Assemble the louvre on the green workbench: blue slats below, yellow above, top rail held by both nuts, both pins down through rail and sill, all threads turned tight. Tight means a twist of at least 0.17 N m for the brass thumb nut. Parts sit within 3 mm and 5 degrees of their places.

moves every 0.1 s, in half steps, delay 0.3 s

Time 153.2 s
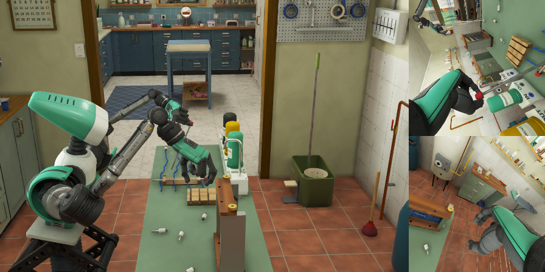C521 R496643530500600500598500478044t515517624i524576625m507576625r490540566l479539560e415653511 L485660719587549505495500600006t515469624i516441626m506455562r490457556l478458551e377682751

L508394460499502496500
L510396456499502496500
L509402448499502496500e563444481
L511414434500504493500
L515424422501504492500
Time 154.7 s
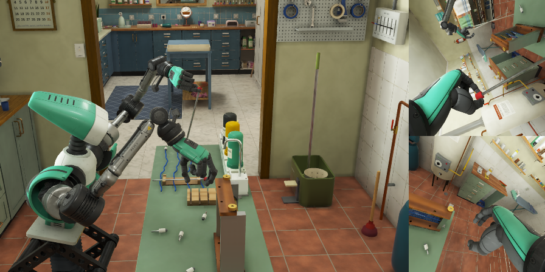C521 R497643530500600500598500478044t515517624i524576625m507576625r490540566l479539560e415653511 L496612663594534493507502600006t515469624i516441626m506455562r490457556l478458551e418651736

L521488393499506488500
L522488392499508488500e538468440
L521488390499508488500e534468438
L519486391497508490500e533472433
L521486393498506491500e533476426
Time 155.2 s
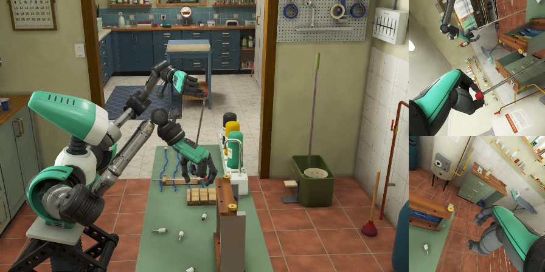C521 R497643530500600500598500478044t515517624i524576625m507576625r490540566l479539560e415653511 L502609635596525488512501599006t515469624i516441626m506455562r490457556l478458551e429643722

L521488393500506490500e532480422
L522488392499506488500e527480418
L521488393499508488500e524484418
L520496399497508490500e521490420
L517506408498506491500
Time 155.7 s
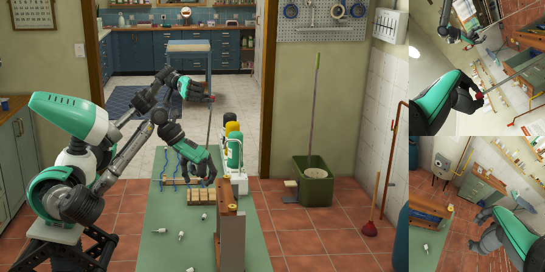C521 R497643530500600500598500478044t515517624i524576625m507576625r490540566l479539560e415653511 L508605604597517481519501598006t515469624i516441626m506455562r490457556l478458551e437636702

L511528440500504493500
L505536474
L500528497
hold
hold
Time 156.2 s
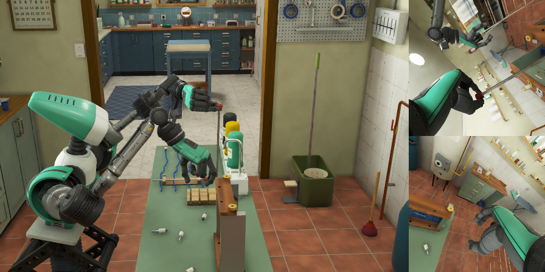C521 R497643530500600500598500478044t515517624i524576625m507576625r490540566l479539560e415653511 L512608585597511477523500597006t516469624i516441626m506455562r490457556l478458551e441636689

L500498500
hold
L500502497499500498500
L498506497499500496500
L499510498499500496500
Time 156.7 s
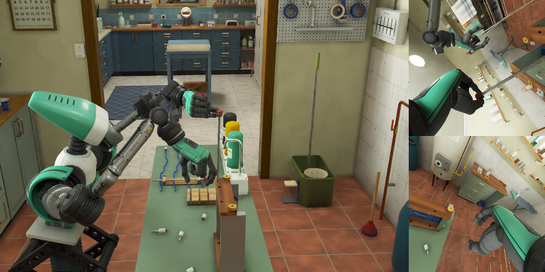C521 R497643530500600500598500478044t515517624i524576625m507576625r490540566l479539560e415653511 L512610585597511477523500597006t516469624i516441626m506455562r490457556l478458551e441637690

L499508498499500496500
L499506498
hold
hold
hold
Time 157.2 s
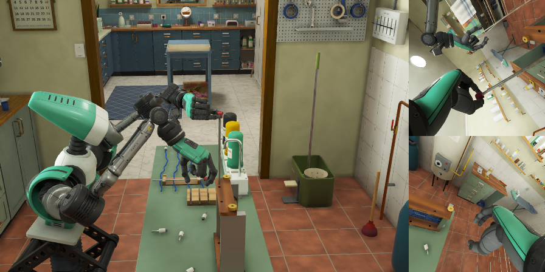C521 R497643530500600500598500478044t515517624i524576625m507576625r490540566l479539560e415653511 L512612584597507477524500597006t516469624i516441626m506455562r490457556l478458551e441637691

L498502501
L498506501
L498510501
L498510501
L498512501
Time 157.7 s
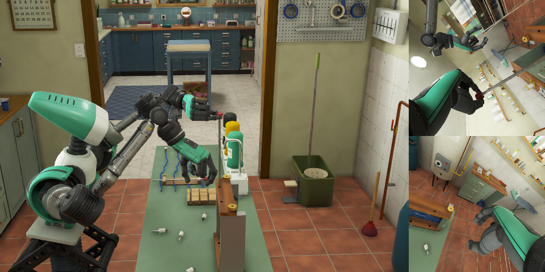C521 R497643530500600500598500478044t515517624i524576625m507576625r490540566l479539560e415653511 L511613584597507476524500597006t516469624i516441626m506455562r490457556l478458551e442637691

L498512501
hold
hold
hold
L500516500
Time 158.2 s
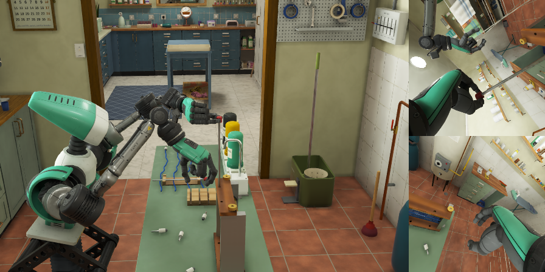C521 R497643530500600500598500478044t515517624i524576625m507576625r490540566l479539560e415653511 L511616584597507476524500597006t516469624i516441626m506455562r490457556l478458551e442638692

L500536500
L503562500e507518517
L503578500
L503590500
L502592499
L503594500
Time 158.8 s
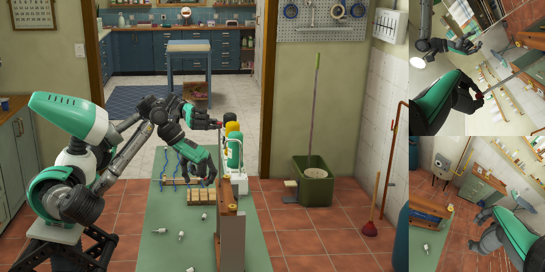C521 R497643530500600500598500478044t515517624i524576625m507576625r490540566l479539560e415653511 L512625584597507477524500597006t516469624i516441626m506455562r490457556l478458551e444642695

L502594499
L502594499
L502592499
L498592501
L496586501e509556506
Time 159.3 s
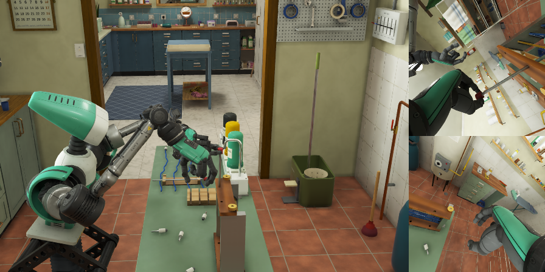C521 R497643530500600500598500478044t515517624i524576625m507576625r490540566l479539560e415653511 L512651584597507476524500597006t516469624i516441626m506455562r490457556l478458551e449658699

L496570501e507548502
L497550500e504536502
L497528500
hold
hold
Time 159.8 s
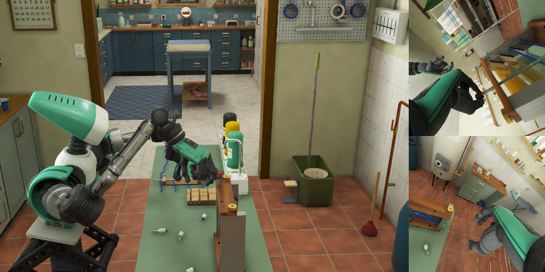C521 R497643530500600500598500478044t515517624i524576625m507576625r490540566l479539560e415653511 L512671584597507476524500597006t516469624i516441626m506455562r490457556l478458551e452672700

L500498500
L500500500
L500506500501500502500
L500512500
L500512500
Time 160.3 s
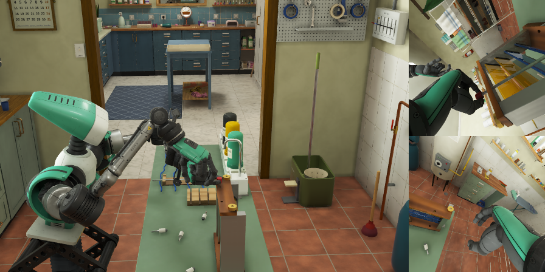C521 R497643530500600500598500478044t515517624i524576625m507576625r490540566l479539560e415653511 L512672584597507476524500597006t516469624i516441626m506455562r490457556l478458551e452673700

L500510500
L498506501
hold
hold
hold
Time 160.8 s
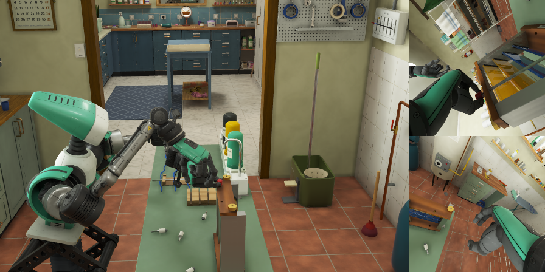C521 R497643530500600500598500478044t515517624i524576625m507576625r490540566l479539560e415653511 L512675584597508476524500597006t516469624i516441626m506455562r490457556l478458551e452674701

L499506498
L499512498
L500510500
hold
hold
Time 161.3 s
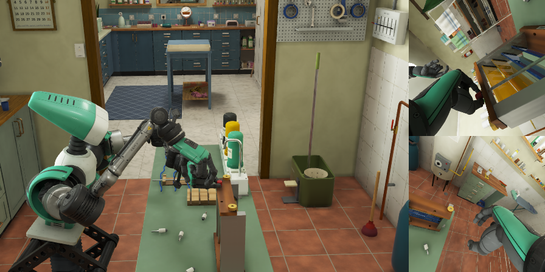C521 R497643530500600500598500478044t515517624i524576625m507576625r490540566l479539560e415653511 L512676584597508477524500597006t516469624i516441626m506455562r490457556l478458551e452675700

hold
hold
L500502500
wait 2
R480500500 Lt502486496i502512496
R459500498 L500502500503500500500t501495499i501504499
R430500497 Lt500501500i500499500
R418500496 L500500500500500500500t500501500i500499500
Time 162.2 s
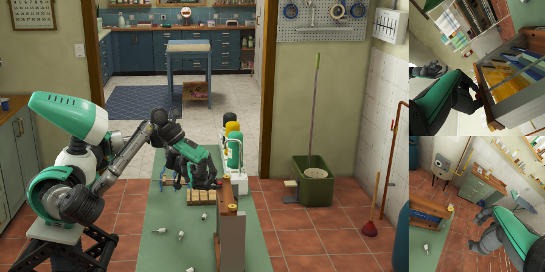C521 R495643530500600500598500478044t515517624i524576625m507576625r490540566l479539560e415653510 L512676584597508476524500597006t515469624i516441626m506455562r490457556l478458551e452676701

R423500497e454512472 L500500500t500502500i499499500
R442500498e463506480 L497498500t501502500i500498500
R467498499 L485486503t501506500i500493500m500500502r500501501l500501501
L470474510498498501500i500493499r500501502
L453470527499498506500t500503500m500500505r500502506l500501504
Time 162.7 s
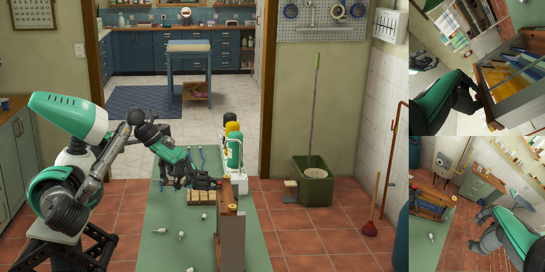C521 R477643529500600500598500478044t515517624i524576625m507576625r490540566l479539560e404657503 L511676584597508476524499597010t515472624i516438626m506455562r490457556l478458551e452675701

L442478545501498514500t499500500m500502508r500501504l500501504
L440498567502496523500t500499500m500502508r500501507l501501506
R498500501 L442516583504496529500m500501506
L454530596503494535500t500499500m500500502r500501504l501501504e447478584
L469534603503494538500m500499502l500500502e437478586
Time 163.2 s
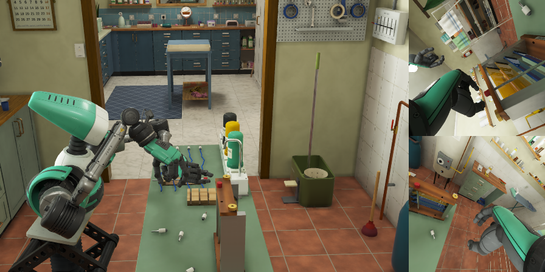C521 R477643529500600500598500478044t515517624i524576625m507576625r490540566l479539560e404657503 L500672593596517478522501598016t515476624i516431625m507457571r490459562l478460555e448670710

L487536607503494538500
L501534609503494538500r500500501
L509536610504494539500
L513536609502494540500
L515536608502494540500
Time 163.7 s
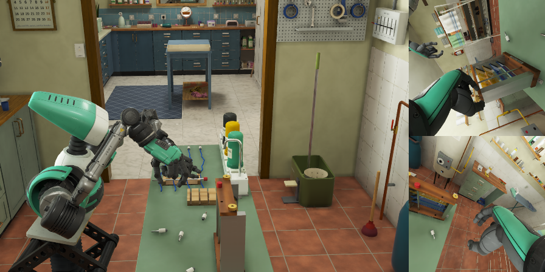C521 R477643529500600500598500478044t515517624i524576625m507576625r490540566l479539560e404657503 L493682618587545483517504598016t515475624i516431625m507457574r490460566l478461559e432667730

L514536607504494539500
L514536607504494539500
L514536607504494539500
L514536607504494539500e472506516
L514536607503494538500
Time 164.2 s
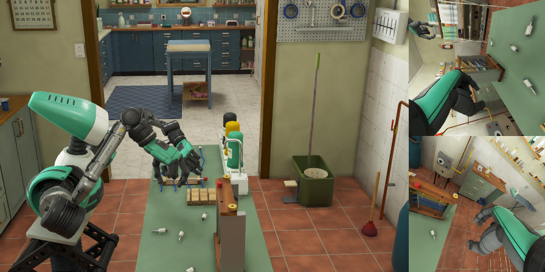C521 R477643529500600500598500478044t515517624i524576625m507576625r490540566l479539560e404657503 L496693649566575489509506599016t515475624i516431625m507456574r490460566l478461559e418671741

L514534607503494538500
L514540607504494539500
L517538607504494539500
L517538607503494538500
L514536607503494538500
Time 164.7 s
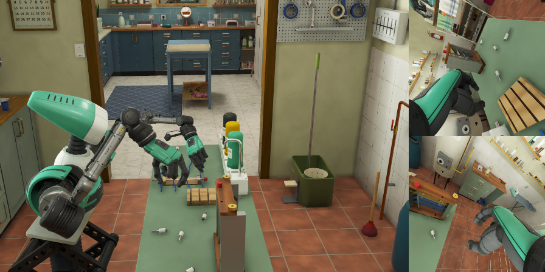C521 R477643529500600500598500478044t515517624i524576625m507576625r490540566l479539560e403657503 L498702674541591494503506600016t515475624i516431625m507456574r490460566l478461559e413673744

L514538607504494536500e529496486
L515538605506494538500
L516542603504494536500
L513558585504496529500
L509574563504496522500
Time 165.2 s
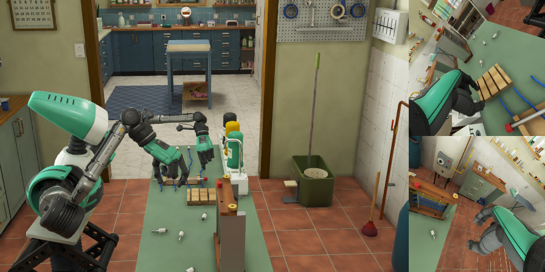C521 R477643529500600500598500478044t515517624i524576625m507576625r490540566l479539560e404657503 L501713701509600497496503600016t515475624i516431625m507456574r490460566l478461559e419674741

L505572534504498512500
L501558512
L500532500
hold
L500500500
